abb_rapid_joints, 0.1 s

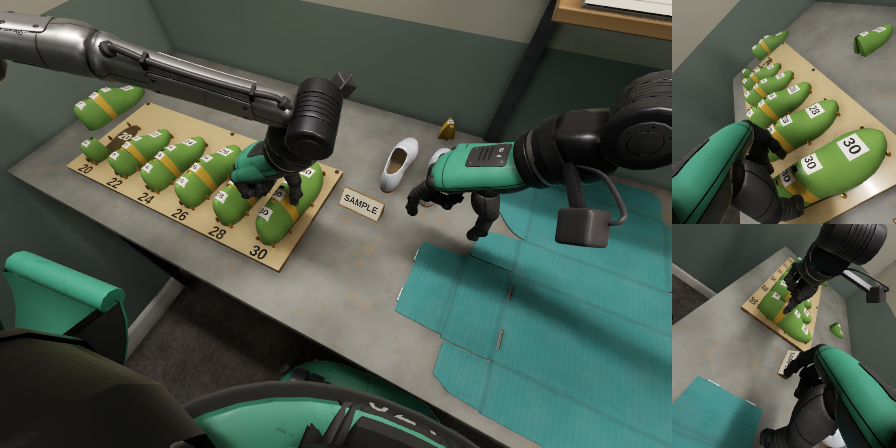R joints 84 51 -83 124 87 -55 -10, 380 -22 109, -1 0 -100, 17 99 0, 47, tips 15 4 124, 15 89 126, 6 44 74, -10 40 66, -21 39 59. L joints 108 52 -117 128 70 -106 159, 379 244 67, 0 1 -100, -13 -99 0, 32, tips 15 -14 124, 15 -79 125, 6 -43 74, -10 -41 65, -21 -39 58. Torso joints 240. Base. Head 20 51. Camera 125 26 465, 48 22 -85, 34 -94 -4
T_ROB_R: MoveAbsJ [83.9,51.0,-83.3,123.6,87.2,-55.2,-10.1], vmax, fine, tool0;
T_ROB_R: g_MoveTo 47.5;
T_ROB_R: Set_thumb [14.9,4.0,124.2];
T_ROB_R: Set_index [15.1,89.4,125.6];
T_ROB_R: Set_middle [6.3,43.6,74.3];
T_ROB_R: Set_ring [-10.0,40.0,65.9];
T_ROB_R: Set_little [-21.5,39.1,59.4];
T_ROB_L: MoveAbsJ [107.9,51.9,-116.8,128.3,70.4,-106.5,158.8], vmax, fine, tool0;
T_ROB_L: g_MoveTo 32.0;
T_ROB_L: Set_thumb [14.9,-14.3,124.2];
T_ROB_L: Set_index [15.0,-79.5,125.4];
T_ROB_L: Set_middle [6.3,-43.2,74.0];
T_ROB_L: Set_ring [-9.6,-41.3,65.0];
T_ROB_L: Set_little [-21.3,-39.4,58.0];
Set_torso [239.9];
Set_base [0.0,0.0,0.0];
Set_head [20.1,51.2];

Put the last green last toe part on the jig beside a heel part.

T_ROB_R: MoveAbsJ [83.9,50.9,-83.3,123.5,87.2,-55.2,-10.1], vmax, fine, tool0;
T_ROB_R: g_MoveTo 47.4;
T_ROB_R: Set_thumb [14.9,4.1,124.2];
T_ROB_R: Set_index [15.2,89.6,125.6];
T_ROB_R: Set_middle [6.3,43.6,74.4];
T_ROB_R: Set_ring [-10.0,40.0,66.0];
T_ROB_R: Set_little [-20.9,39.0,58.9];
T_ROB_L: MoveAbsJ [110.4,53.6,-114.8,126.3,71.8,-107.7,153.6], vmax, fine, tool0;
T_ROB_L: g_MoveTo 28.0;
T_ROB_L: Set_thumb [14.9,-18.3,124.2];
T_ROB_L: Set_index [15.0,-75.5,125.4];
T_ROB_L: Set_middle [6.3,-43.3,74.1];
T_ROB_L: Set_ring [-9.7,-40.0,66.4];
T_ROB_L: Set_little [-21.6,-39.5,59.0];
Set_head [20.1,51.0];
